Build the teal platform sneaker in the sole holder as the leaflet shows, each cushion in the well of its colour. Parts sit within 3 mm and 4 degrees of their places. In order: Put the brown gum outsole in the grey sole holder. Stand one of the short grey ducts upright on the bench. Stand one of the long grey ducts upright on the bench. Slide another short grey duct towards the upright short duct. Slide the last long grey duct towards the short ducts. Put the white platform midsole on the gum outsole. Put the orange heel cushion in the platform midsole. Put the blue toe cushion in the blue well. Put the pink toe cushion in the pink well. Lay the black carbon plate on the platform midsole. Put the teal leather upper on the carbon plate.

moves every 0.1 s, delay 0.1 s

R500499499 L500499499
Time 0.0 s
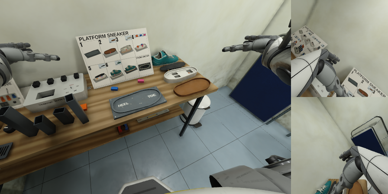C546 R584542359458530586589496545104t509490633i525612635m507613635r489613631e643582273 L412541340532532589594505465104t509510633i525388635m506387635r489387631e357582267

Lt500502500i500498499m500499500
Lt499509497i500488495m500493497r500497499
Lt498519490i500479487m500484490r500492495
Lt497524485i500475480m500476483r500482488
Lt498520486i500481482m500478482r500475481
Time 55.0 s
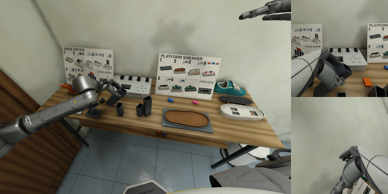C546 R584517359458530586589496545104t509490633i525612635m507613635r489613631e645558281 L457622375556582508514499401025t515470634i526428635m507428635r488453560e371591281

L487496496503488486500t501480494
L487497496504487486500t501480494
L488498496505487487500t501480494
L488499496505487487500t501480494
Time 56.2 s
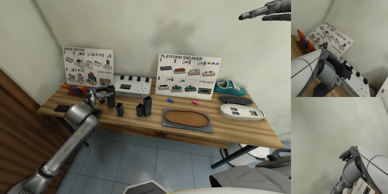C546 R584517359458530586589496545104t509490633i525612635m507613635r489613631e645558281 L443618374570536561566498425025t515470634i526428635m507428635r488453560e392633248

L497504495507483494500t501480494
L498504495506482495500t500480494e559521486
L499505495505481497500t500480494e549514491
L501505495505481497500t500480494e541509494
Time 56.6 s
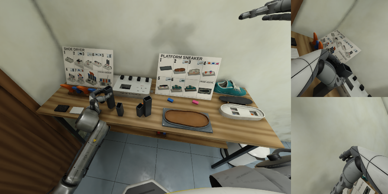C546 R584517359458530586589496545104t509490633i525612635m507613635r489613631e644558281 L440619372555525580583498444025t515470634i526428635m507428635r488453560e414644241

L501505496505482497500t500480494e536506497
L502503496505485498500t500480494e526503500
L502503496504487499500t500480494e516502502
L501502497503490499500t500480494e512501503
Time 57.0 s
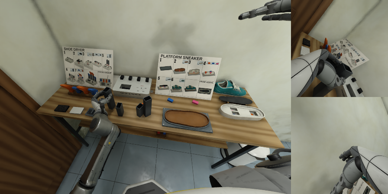C546 R584517359458530586589496545104t509490633i525612635m507613635r489613631e644558281 L439621371533517593594498467025t515470634i526428635m507428635r488453560e428647239

L500501498502493499500t500480494
L500500499t500480494
Lt500480494
Lt500480494
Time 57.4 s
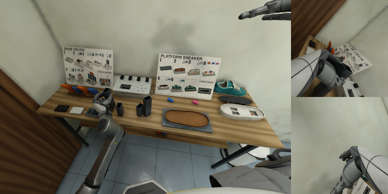C546 R584517359458530586589496545104t509490633i525612635m507613635r489613631e644558281 L439622371523514596597498477025t515470634i526428635m507428635r488453560e433647239

Lt500480494
L500500499t500481494
L500505499501499501500t500481494
L499509499501499502500t500480494
L499509499501499502500t500480494
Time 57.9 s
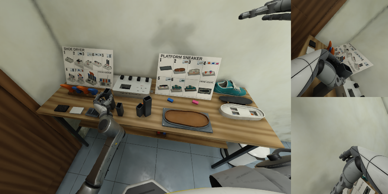C546 R584517359458530586589496545104t509490633i525612635m507613635r489613631e644558281 L439624371522514597598499478025t515470634i526428635m507428635r488453560e433647239

L499506499t500480494
Lt500480494
L499501498t500480494
Lt500481494
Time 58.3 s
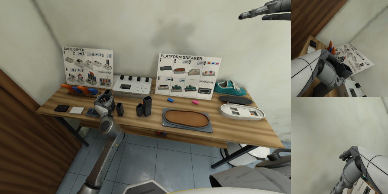C546 R584517359458530586589496545104t509490633i525612635m507613635r489613631e644558281 L439626371521514597598501479025t515470634i526428635m507428635r488453560e433648238

L499499499t500481494
Lt500485496i499507498m500507497
Lt500495499i500502499m500503499
Lt500501500i500499500m500499500
hold
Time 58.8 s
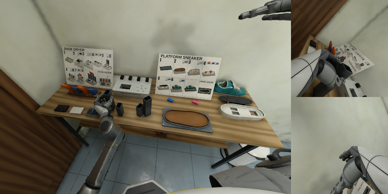C546 R584517359458530586589496545104t509490633i525612635m507613635r489613631e644558281 L439626371521514597598501479026t515471634i526428635m507428635r488453560e433648238

Li500499500m500499500
Lt500501500i500499500m500499500
Lt500502500i500497500m500497500
Lt499507500i500493500m500493500r500501503
Lt498510500i500490500m500491500r501503506
Lt498511500i500489500m500490500r501503507
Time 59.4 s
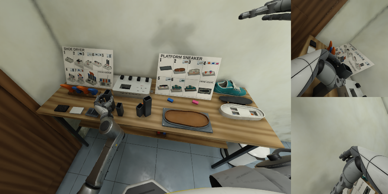C546 R584517359458530586589496545104t509490633i525612635m507613635r489613631e644558281 L439626371521514597598501479034t515474634i526423635m507423635r488454561e433648238

Lt499508500m500492500r500502507
hold
Lr500500503
hold
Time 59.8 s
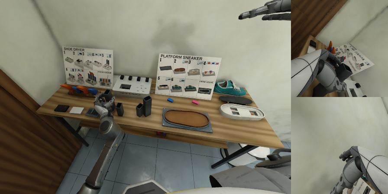C546 R584517359458530586589496545104t509490633i525612635m507613635r489613631e644558281 L439626371521514597598501479056t513485634i526413635m507413635r489457569e433648238

L500498499r500500501
L499492499r500500501
L499484499
L499480499
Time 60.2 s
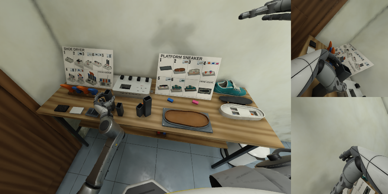C546 R584517359458530586589496545104t509490633i525612635m507613635r489613631e644558281 L439624371521514597598501479057t513486634i526413635m507412635r489457571e433647238

L500478498e497498509
L501476498498503500500e485497512
L504475498496507501500e473495515
L506480497494511502500e464492515
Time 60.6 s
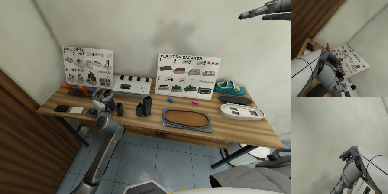C546 R584517359458530586589496545104t509490633i525612635m507613635r489613631e644558281 L439615371524516596597500475057t513486634i526413635m507412635r489457571e431647242

L509486496493514503500e463491512
L511489495492516503500e466490511
L511490495491517504500
L510491496491517505500
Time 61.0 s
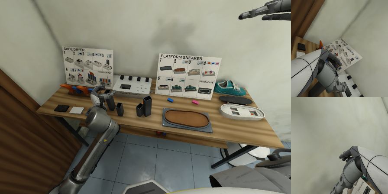C546 R584517359458530586589496545104t509490633i525612635m507613635r489613631e644558281 L446609369545529585588501453057t513486634i526413635m507412635r489457571e413642248

L510491496492516505500
L511491496492516506500
L511490496492517506500e464477520
L511490497493517506500e463474521
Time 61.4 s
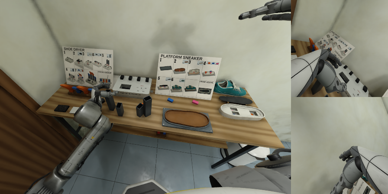C546 R584517359458530586589496545104t509490633i525612635m507613635r489613631e644558281 L451607367559541570576501435057t513486634i526413635m507412635r489457571e403637253

L510491497493517507500
L511491497494517507500
L512491497494516507500
L512492497495516508500
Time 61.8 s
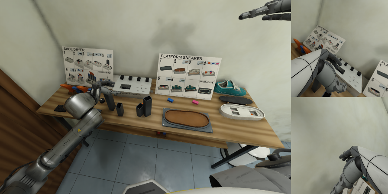C546 R584517359458530586589496545104t509490633i525612635m507613635r489613631e645558281 L457603365569554547556501417057t513486634i526413635m507412635r489457571e387624264

L511492497495517508500
L512493498496517508500
L512495498497517508500
L513496499497517508500
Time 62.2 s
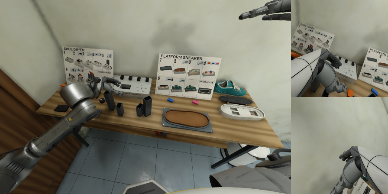C546 R584517359458530586589496545104t509490633i525612635m507613635r489613631e645558281 L463602364571564528536501407057t513486634i526413635m507412635r489457571e380614270

L514496499498517508500e488469521
L514498499498517508500e491470520
L513499499499516508500e494472519
L514500499499516508500e498475519
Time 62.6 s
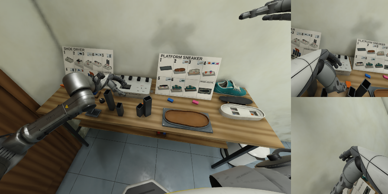C546 R584517359458530586589496545104t509490633i525612635m507613635r489613631e645558281 L469602362567574508512500401057t513486634i526413635m507412635r489457571e375602278

L515500500500517507500
L515500500501517507500
L515501499501517508500
L515501499501517508500
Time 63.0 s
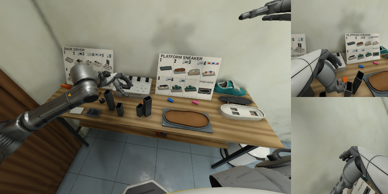C546 R584517359458530586589496545104t509490633i525612635m507613635r489613631e645558281 L475603362558581492486500401057t513486634i526413635m507412635r489457571e375592286

L515501499502517508500
L515501498503517507500
L516501498503517507500
L516503497503516507500
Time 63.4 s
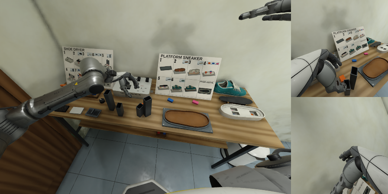C546 R584517359458530586589496545104t509490633i525612635m507613635r489613631e644558281 L482605361545587481461500408057t513486634i526413635m507412635r489457571e379584294

L515506498504516507500
L513519498504514505500
L510532498503510504500
L505538498502506502500
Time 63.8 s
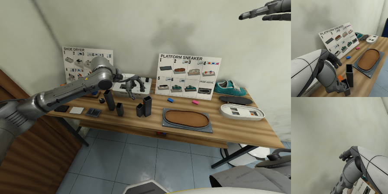C546 R584517359458530586589496545104t509490633i525612635m507613635r489613631e644558281 L488613360531592477441500420057t513486634i526413635m507412635r489457571e386582300

L500536498
R499499498 L499529498
L499520498
L500510499
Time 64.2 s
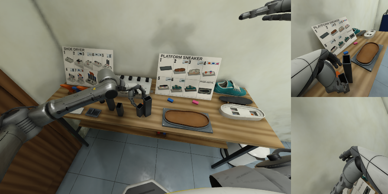C546 R584517359458530586589496545104t509490633i525612635m507613635r489613631e645558281 L488625360530593477439500421057t513486634i526413635m507412635r489457571e387588298

hold
L499499499
hold
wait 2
L499505499
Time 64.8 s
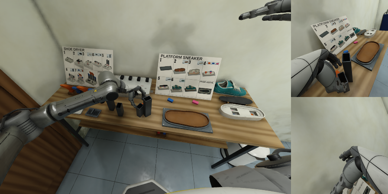C546 R584517359458530586589496545104t509490633i525612635m507613635r489613631e644558281 L488627360530593477439500421057t513486634i526413635m507412635r489457571e387590298

L498511499500501500500
L498514499
L498514499500501500500
L499514498
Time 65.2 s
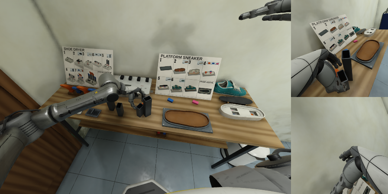C546 R584517359458530586589496545104t509490633i525612635m507613635r489613631e644558281 L488632360530593477438500421057t513486634i526413635m507412635r489457571e388592297

L499512498
L499510499
L499508499
L499505499
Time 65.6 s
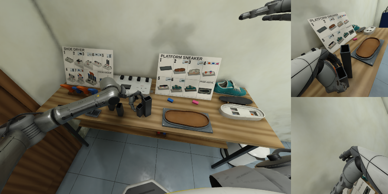C546 R584517359458530586589496545104t509490633i525612635m507613635r489613631e644558281 L488637360529593476438500422057t513486634i526413635m507412635r489457571e388595296

hold
hold
hold
Lt501497500i500504500m500504500
Lt501495500i500505500m500505500
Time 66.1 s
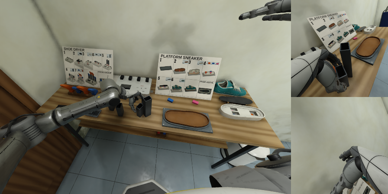C546 R584517359458530586589496545104t509490633i525612635m507613635r489613631e644558281 L488638360529593477438500422056t513485634i526413635m507413635r489457571e389595295

Li500505500m500505500
Lt501496500i500505500m500505500
Lt501496500i500505500m500505500
Lt501496500i500504500m500505500
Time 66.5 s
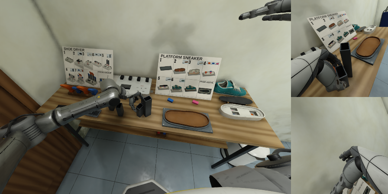C546 R584517359458530586589496545104t509490633i525612635m507613635r489613631e644558281 L488638360529593477438500422045t513480634i526419635m507419635r489457571e389595295

Lt501496500i500504500m500505500
Lt500499500i499500500m500501500
Lt500494499i499502500m500502499r500500499
Lt501488498i499504499m500504498r500500497
Lt501485497i500507499m500507498
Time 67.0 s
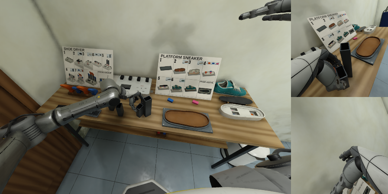C546 R584517359458530586589496545104t509490633i525612635m507613635r489613631e644558281 L488638360529593477438500422042t514479634i525421635m507421636r489457571e388595295

Lt501486497r500500497
L498496500500501500500t501485497i500508499m500508498r500500497
L495492501500502500500t501486497r500500497
L492491503500503500500t501486498r500500497
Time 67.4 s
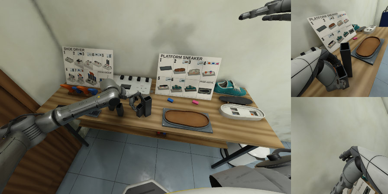C546 R584517359458530586589496545104t509490633i525612635m507613635r489613631e644558281 L487638360529593476437500422040t514478634i526422635m507422635r489457567e388594296

L490493503500505500500t501486497r500499497
L489496503500507500500t501486497r500499497e497486506
L489497503500509500500t501485497r500499497e498486507
L490497503500510500500t501485497e501488507
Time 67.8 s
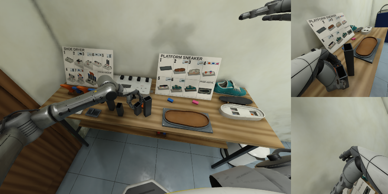C546 R584517359458530586589496545104t509490633i525612635m507613635r489613631e644558281 L483636362527593474431500428040t514478634i526422636m507422635r489456563e386588298

L490498503500512500500t501485497r500499498e504490508
L492498503500514500500t501485497
L495499501500516500500t501485497r500498499
L497498501500518500500t501485497
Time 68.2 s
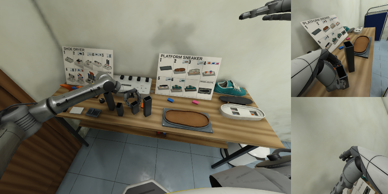C546 R584517359458530586589496545104t509490633i525612635m507613635r489613631e645558281 L479635363522593469418500442040t514478634i526422636m507422635r489455561e389585301

L498498501500519500500t501485497
L498499500500519500500t501485497
L498499500500518500500t501485497
L498499500500518501500t501485497
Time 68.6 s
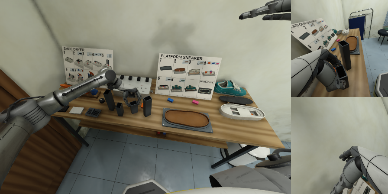C546 R584517359458530586589496545104t509490633i525612635m507613635r489613631e644558281 L478635364514593465407500464040t514478634i526422636m507422635r489453560e394583305

L498499500500519501500t501485497
L498499500500519500500t501485497
L498499500500518500500t501485497
L498498500500518500500t501485497
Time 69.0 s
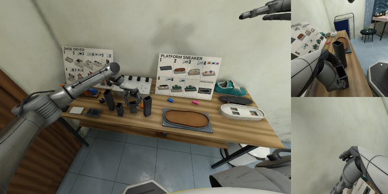C546 R584517359458530586589496545104t509490633i525612635m507613635r489613631e644558281 L477635364504593463400500491040t514478634i526422636m507422635r489453560e404581310

L498499500500518501500t501485497
L499499500500517501500t501485497
L499499499500514501500t501485497m499507498
L499499499500511501500t501485497
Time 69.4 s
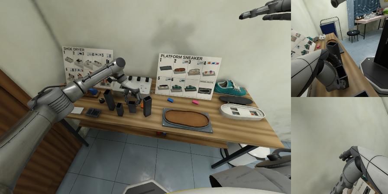C546 R584517359458530586589496545104t509490633i525612635m507613635r489613631e644558281 L476635365494593463402500518040t514478634i526422636m507422635r489453560e415578315

L498499499500509500500t501485497
L498498499500506500500t501485497
Lt501485497
Lt501485497
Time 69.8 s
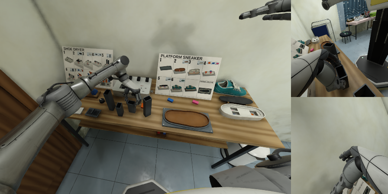C546 R584517358458530586589496545104t509490633i525612635m507613635r489613631e644558281 L476635365489593464405501531040t514478634i526422636m507422635r489453560e421577317

Lt501485497
Lt501485497
L500502498t501485497
L500506498t501485497e506499501
L499507498t501485497
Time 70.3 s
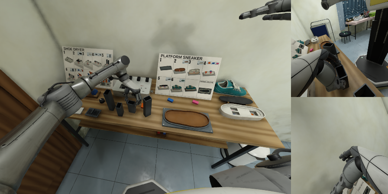C546 R584517358458530586589496545104t509490633i525612635m507613635r489613631e644558281 L476635365488593464405500531040t514478634i526422636m507422635r489453560e422577317

L499505499501500500500t501485497
L499503499t501485497
Lt501485497
Lt501485497
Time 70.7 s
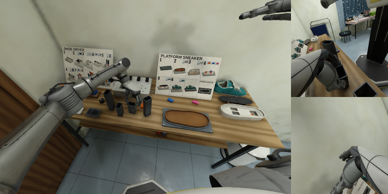C546 R584517358458530586589496545104t509490633i525612635m507613635r489613631e644558281 L476638365488593464405500531040t514478634i526422636m507422635r489453560e422577317

Lt501485497
Lt501485497
Lt501485497
Lt501486497
L499500497t501486497
Lt501486497
Lt501485497
Lt501485497
